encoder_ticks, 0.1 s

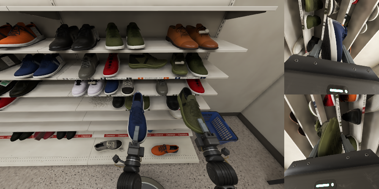R joints -10 49 -58 142 68 -12 -88, 412 -305 906, 100 2 5, 5 0 -100, 56. L joints -10 4 -71 126 61 -1 -119, 380 24 890, 99 -11 9, -9 1 100, 55. Torso joints 672. Base. Head 0 42. Camera 134 -1 1374, 74 0 -67, 0 -100 0
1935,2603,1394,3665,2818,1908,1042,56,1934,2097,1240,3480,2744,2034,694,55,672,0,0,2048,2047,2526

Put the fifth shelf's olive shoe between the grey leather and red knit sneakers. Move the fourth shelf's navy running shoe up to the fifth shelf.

1934,2601,1393,3663,2817,1918,1042,46,1937,2034,1228,3445,2740,2046,662,46,672,0,0,2048,2048,2526
